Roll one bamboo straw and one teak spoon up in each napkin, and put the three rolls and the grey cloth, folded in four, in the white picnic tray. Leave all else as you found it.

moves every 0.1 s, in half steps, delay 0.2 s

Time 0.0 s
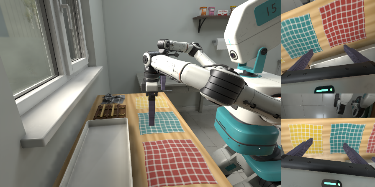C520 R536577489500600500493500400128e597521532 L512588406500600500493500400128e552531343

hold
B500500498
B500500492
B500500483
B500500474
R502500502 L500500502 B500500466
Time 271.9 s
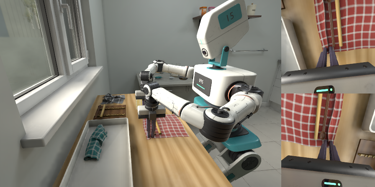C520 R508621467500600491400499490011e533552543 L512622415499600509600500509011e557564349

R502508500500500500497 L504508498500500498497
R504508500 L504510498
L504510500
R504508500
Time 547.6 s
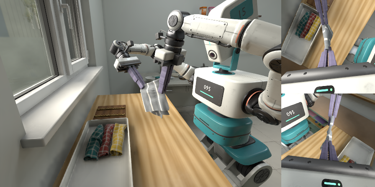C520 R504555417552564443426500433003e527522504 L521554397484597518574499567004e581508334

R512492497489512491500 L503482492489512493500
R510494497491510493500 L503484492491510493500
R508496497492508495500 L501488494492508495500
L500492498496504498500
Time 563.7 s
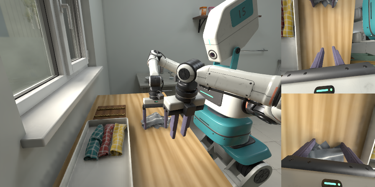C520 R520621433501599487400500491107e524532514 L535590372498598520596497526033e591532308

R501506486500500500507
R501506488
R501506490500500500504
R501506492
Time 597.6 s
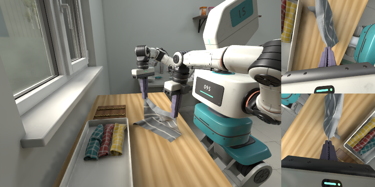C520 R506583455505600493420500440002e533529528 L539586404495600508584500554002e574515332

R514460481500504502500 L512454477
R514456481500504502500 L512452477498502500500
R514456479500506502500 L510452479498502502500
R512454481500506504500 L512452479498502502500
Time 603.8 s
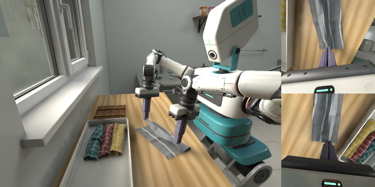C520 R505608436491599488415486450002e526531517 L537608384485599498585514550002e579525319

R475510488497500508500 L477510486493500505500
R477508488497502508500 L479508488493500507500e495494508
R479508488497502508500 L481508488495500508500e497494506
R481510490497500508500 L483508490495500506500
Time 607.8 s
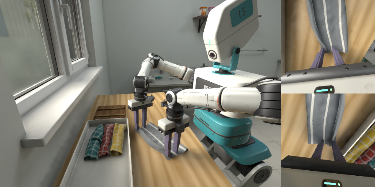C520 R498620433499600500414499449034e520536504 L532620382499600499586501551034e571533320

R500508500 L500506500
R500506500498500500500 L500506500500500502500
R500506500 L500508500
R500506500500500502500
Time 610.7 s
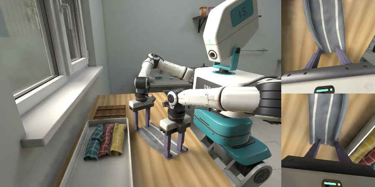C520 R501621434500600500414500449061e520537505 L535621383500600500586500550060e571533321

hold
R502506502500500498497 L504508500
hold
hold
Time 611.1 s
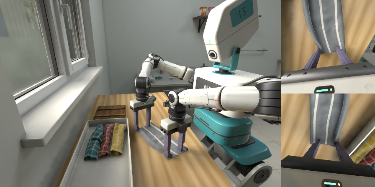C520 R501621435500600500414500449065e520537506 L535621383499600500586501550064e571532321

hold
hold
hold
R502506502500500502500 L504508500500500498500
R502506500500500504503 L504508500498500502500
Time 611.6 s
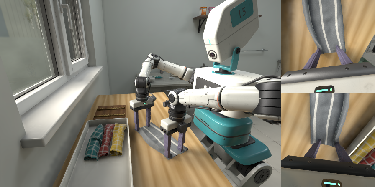C520 R501621435500600500414500449062e520537506 L535621383499600500586501550064e571532321

R502506500500500504500 L504506500498500504500
R502506500498500504500
R502506502 L502508500500500500500
R502506502500500500507 L504508500500500500505
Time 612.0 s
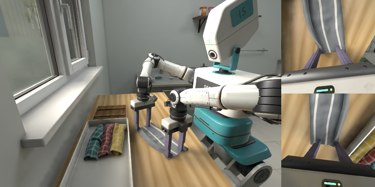C520 R502621435498600499414498449061e520536506 L535621384497600499586503550064e571532321

R504506502
R504506502500500500510 L506508501500500500508
R504506502 L506508503
R504506502 L506508503498498500505
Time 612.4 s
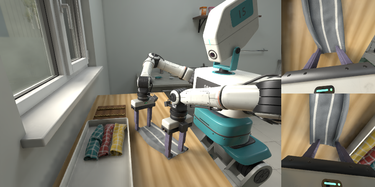C520 R502621435497600499414497449072e521536507 L536621384497600499586503550064e571532321

R504506502
R504506502500500500500 L504508500500500500500
hold
R500506500500500500503
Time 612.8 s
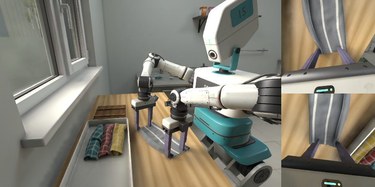C520 R503621435497600498414497450072e521536508 L536621384498600498586503551073e571531322

R500506500500500500503
R502506500500500500503
R502506500500500500503
R500506502500500500497
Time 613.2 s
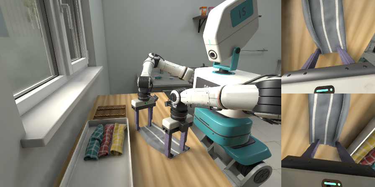C520 R503621435498600499414497450074e521536507 L537621384498600499586503550073e571532321

hold
hold
R500506500
hold
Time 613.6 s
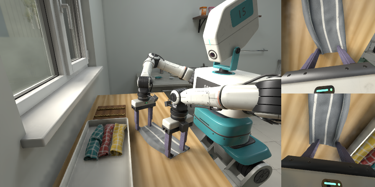C520 R503621436498600499414498450072e521536507 L537621384498600499586503550074e571532321

hold
R500504500498500504500 L502506500498500502500
L502506500498500504497
R500504500498498504500 L502506500498500504500
R500504500498500504497 L502506500498500504494
R502506502 L502506500
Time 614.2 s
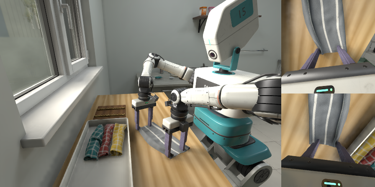C520 R503621436497600498414496450071e521536508 L537621384497600498586504550073e571531321

R504506502500500502495
R504506502500500500500 L502506500
R502506502500500498500 L502508500500500500500
R500508500500500496500 L502508500502500496500
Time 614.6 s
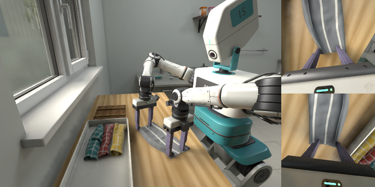C520 R503621436495600498414495450071e521536509 L537621385496600498586505550067e571531322

R500508500503500494500 L502508498503500494500
R500508500505500494500 L500508498503500494500
L500508500502500496500
R500506500500500498503
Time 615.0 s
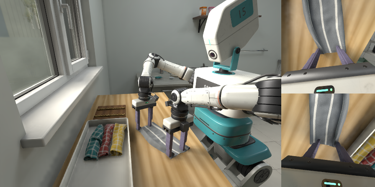C520 R503621436499600499414498450066e521536508 L537621385498600499586502550067e571532321

R502506502500500498505 L502508500500500498504
hold
R504506502500500500509 L504508500500500498508
R504506502 L506508501
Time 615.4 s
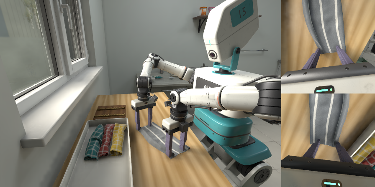C520 R504621436500600500414500450067e520537507 L537621385500600500586500551067e571532321

R504506502502500500504 L506508503500500498511
R506506503 L506508501
R506506505500500498503 L506508501500500498504
R506506505 L506508503
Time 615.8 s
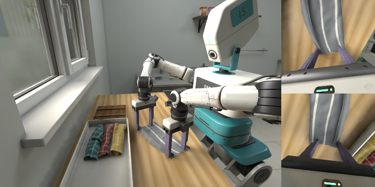C520 R504621436500600500414500450079e521537507 L538621385500600500586500551078e571532321

L506508503
R504506502
hold
R504506502
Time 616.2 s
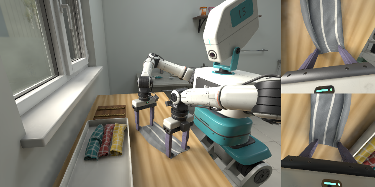C520 R505621437500600500414500450082e521537508 L539621385500600500586500551082e571532321

R502506502500500500503 L504508500502500498503
R502506502
L504508500500500498500
hold
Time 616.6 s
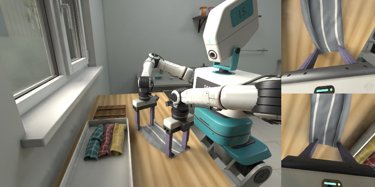C520 R505621437500600500414500450081e521536508 L539621385500600500586500551082e571532321

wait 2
L502504500
L502500500
L502498500
L500496498500500498495
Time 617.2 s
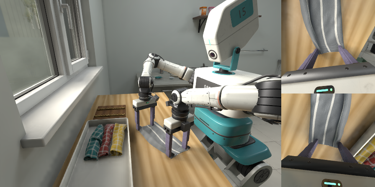C520 R505621437500600500414500450084e521536508 L539621386500600500586500551084e571532321

hold
L496498496500500500490
L495500491500500500490
L493500489500500500490
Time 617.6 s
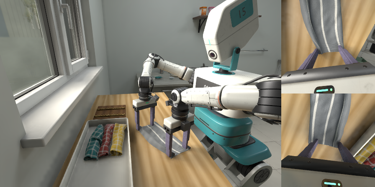C520 R505621437500600500414500450084e521536508 L539621385501600500586499550079e571532321

L491502487500500500489
R502506502502500498500 L491502487500500500488
L493500489
L495500493
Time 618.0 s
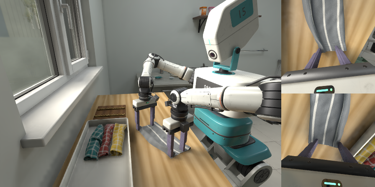C520 R505621437500600500414500450084e521536508 L538620383501600500586499550058e572532320

hold
L498504498
L500506498
L500508500
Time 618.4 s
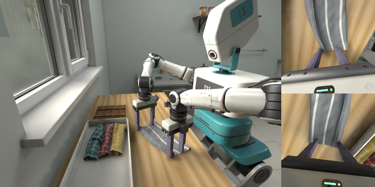C520 R505621437500600500414500450084e521536508 L537621381501600500586499550053e573533319

hold
L500506500
hold
L500506502500500500504
L502506502
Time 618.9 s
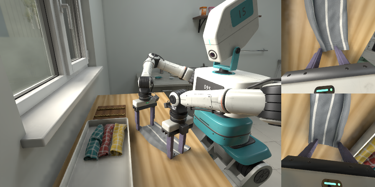C520 R505621437500600500414500450084e521536508 L537621381500600500586500550053e573533319

R502506502500500498503 L504506502500500500507
R504506502 L504506502
R504506502500500500506e502494498 L504506502500500500505
R504506502 L506506503
R504506502 L506506503500500498504
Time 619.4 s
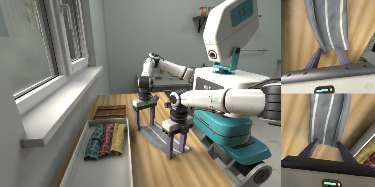C520 R505621437500600500414500450084e521537508 L537621382500600500586500551059e573533319

R504506502 L506506503e497494506
R504506502500500498503 L506506503500500500503
L506506503
R502506502
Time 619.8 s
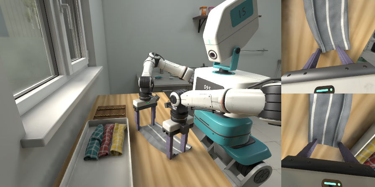C520 R506621437500600500414500450090e521535508 L538622382501600501586499551067e573533319

L504506500
R504506502
L504506500
hold
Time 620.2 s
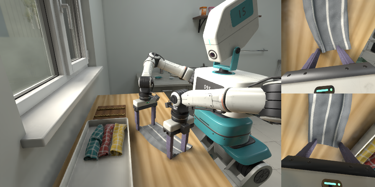C520 R506621437501600500414500450093e521535509 L538622382500600501586499551070e573532319

hold
hold
L502502500498500502500
L502498500496500504500
L500496500
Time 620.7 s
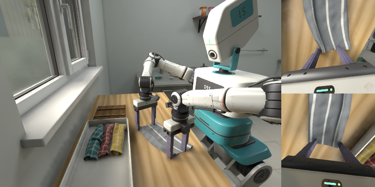C520 R506621437501600500414500450093e521535509 L539622383500600501586499551070e573532319

L500494500498502504497
L500496502
L499498506500500500494
L497500508
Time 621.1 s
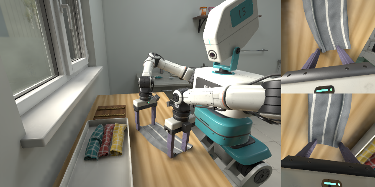C520 R506621437501600500414500450093e521535509 L539620383498600499586503550070e573531320

L497502508
L497502506500500498500
L498502504
L500504502502500498500
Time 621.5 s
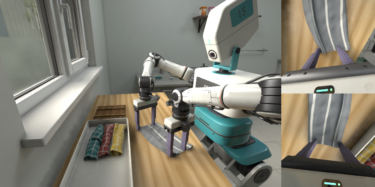C520 R506621437501600500414500450093e521535509 L538621384498600499586502550070e572531321

L500506502502500496500
L500506500502500496497
L500506500
L500506500502500498500
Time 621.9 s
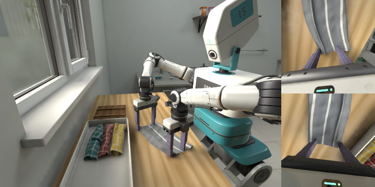C520 R506621437501600500414500450093e521535509 L538621385501600500586499550061e571532321

hold
hold
hold
L502506500500500500497
hold
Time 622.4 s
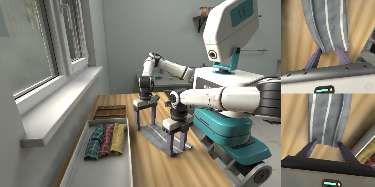C520 R506621437501600500414500450093e521535509 L538621385501600501586498551061e571532321

L504506502500500498493
L506506503
L506506503500500498497
L508506503
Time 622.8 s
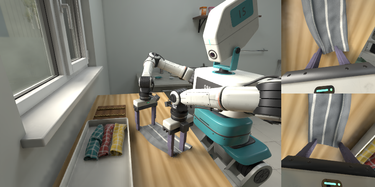C520 R506621437501600500414500450093e521535509 L538621385501600501586499551055e571532321

hold
hold
L504506500500500498497
L504506502500500498496
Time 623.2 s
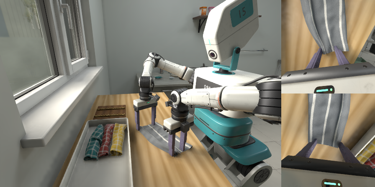C520 R506621437501600500414500450093e521535509 L539621385501600501586499551052e571532321

hold
hold
R502500502 L504498500500500500500
R502496502500500500500 L504490500500500502500
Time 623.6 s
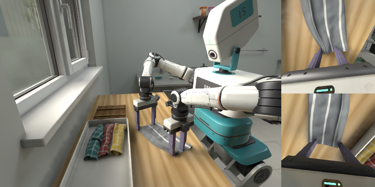C520 R506621437501600500414500450093e521535509 L539621385501600501586499551048e571532321

R500492500500500502500 L500484500498500504500
R500488500500500502497 L500482500
R500492500500500502500 L502486500498500502500
R498496500500500502484 L502492500500500502497
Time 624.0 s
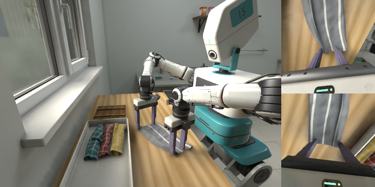C520 R506620438500600500414500450093e522535509 L540619385499600500586501551048e572531321

R494498497 L504498502
R492500495500500500474 L508500505500500500494
R492500495 L507500507
R492500495 L507500507
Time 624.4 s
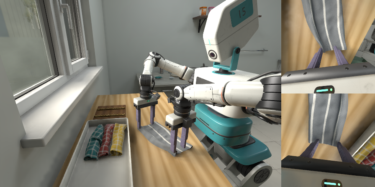C520 R506619437499600500414499450067e522534509 L541617386499600499586502551046e573530321

R496502498 L506502503
R498504500 L502506500
R500508500 L500512500500500498500
R500510500500500498500 L500516500
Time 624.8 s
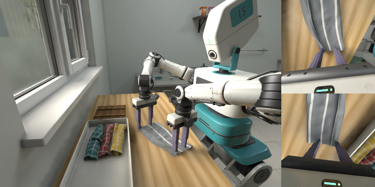C520 R504619437499600500414499450064e521535508 L542618387499600499586502551042e573529321

R500510500 L500518500502500496500
R500510500502500498500 L500516500
L500512500
R500506500500500498500 L500510500500500498503
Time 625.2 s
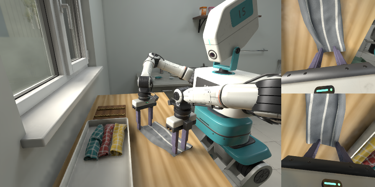C520 R504621437500600500414500450064e521536508 L542621387501600500586499551042e571531321

L500510500500500498503
L502510500502500498505
hold
R500506500500500500503 L502510500500500498504
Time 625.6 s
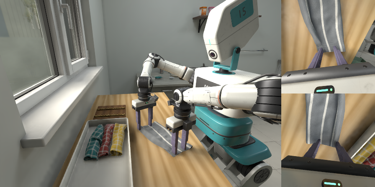C520 R504621437501600500414501450064e521536507 L542621387501600500586499551046e571532321

R502506500 L504510500
R502506502500500498504 L504510500500500498504
L506510501
R502506502502500498506 L506510501500500498505
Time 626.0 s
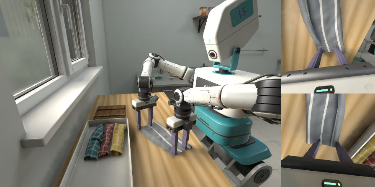C520 R505621437500600500414500450064e521536507 L542621387500600500586500551054e571531321

R502506500 L506510503
R502506500 L506510503502500498504e500498502
R502506502 L508510503
R502506502500500500503 L506510501500500496504
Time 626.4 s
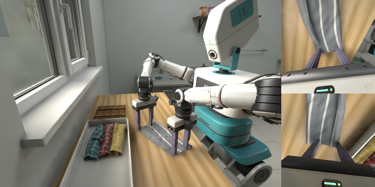C520 R505621437501600501414501450070e521536507 L543621388500600500586500551062e571531322

R504506502 L508510503
L506510503500500496503
L508510503
hold
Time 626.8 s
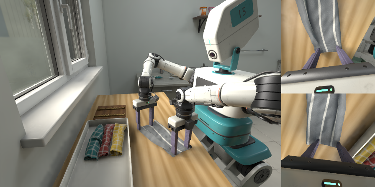C520 R505621437500600500414500450073e521536508 L544621388500600500586501551069e571530322

R504506502 L508510503502502496500
hold
hold
L506510501502500496503
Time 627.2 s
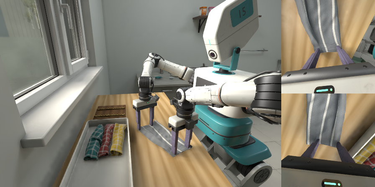C520 R505621437500600500414500450073e521536508 L544621388499600500586501551070e571530322

hold
hold
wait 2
R502506502498500496500 L504502500
R502506502496500496500 L504496500
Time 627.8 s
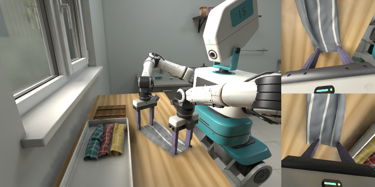C520 R505621437500600500414500450073e521536508 L544621389499600500586500551072e571530322

R502506502494500495500 L502488500500500498500
R502504502493500493500 L502482500500500500497
R502504502493500493500 L500482500
R500504500493500493500 L498486500500500500496
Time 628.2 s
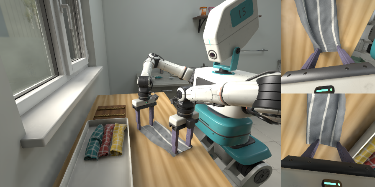C520 R505621437502600497414500450073e521537510 L545619389500600500586500551073e572530322

R500504500492500495500 L492492503
R502504502492500495500 L483496508498500500493
R502504500494500495500 L473498514
L462498519500500500493
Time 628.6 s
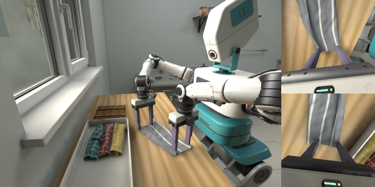C520 R505621437506599491414500450073e522539514 L544617389500600500586500551062e572529322

L458498520
L460498520500500500495
L466498517
L473500514
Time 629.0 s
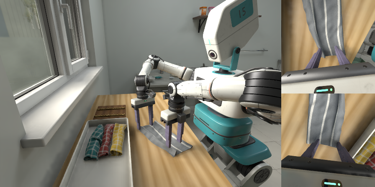C520 R505621437507599489414500450073e522540515 L536616393501600500586500551049e567529327

hold
L496500502
L498500500
hold
